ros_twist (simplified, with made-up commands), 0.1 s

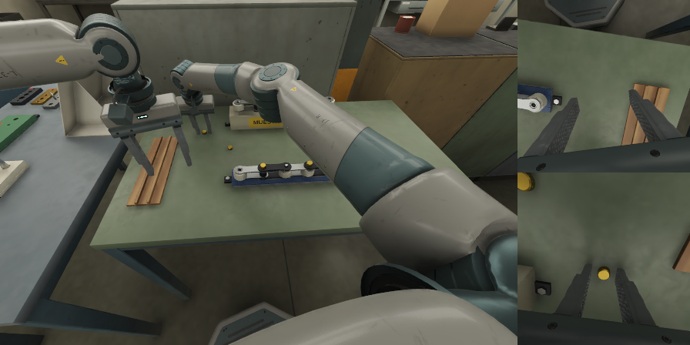R 851 -58 16, 23 -6 -97, 25 97 0, 38. L 526 57 173, 0 0 -100, 0 100 0, 80. Camera 130 -27 533, 61 -24 -75, -36 -93 0

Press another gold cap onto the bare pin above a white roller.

right_twist: {linear: {x: 0.000, y: 0.000, z: 0.004}, angular: {x: 0.00, y: 0.00, z: 0.00}}
right_gripper: {position: 0.009}
left_twist: {linear: {x: 0.000, y: 0.000, z: 0.000}, angular: {x: 0.00, y: 0.00, z: 0.00}}
left_gripper: {position: 0.080}
